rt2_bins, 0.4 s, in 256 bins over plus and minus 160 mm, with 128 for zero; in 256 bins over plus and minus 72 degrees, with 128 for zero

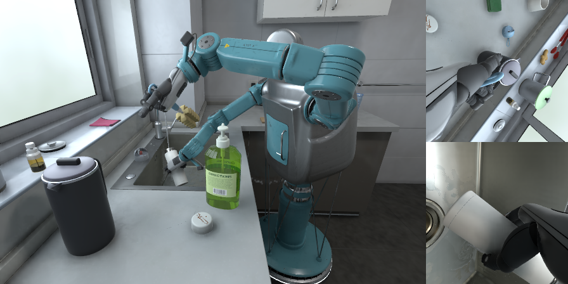R 603 -162 132, -11 -71 -69, 97 6 -22, 40, tips 15 21 123, 21 76 125, 5 75 124. L 705 272 597, 98 -19 1, -7 -32 95, 0, tips 65 -96 79, 23 -44 60, 5 -43 55. Base. Camera 624 828 695, -19 -90 -39, -98 22 -1

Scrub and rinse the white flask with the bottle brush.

0 115 174 168 187 154 140 188 128 128 128 128 128 128 128 128 128 128 128 128 128 128 128 255 128 128 128 128 128 128 128 128 128 128 128 128
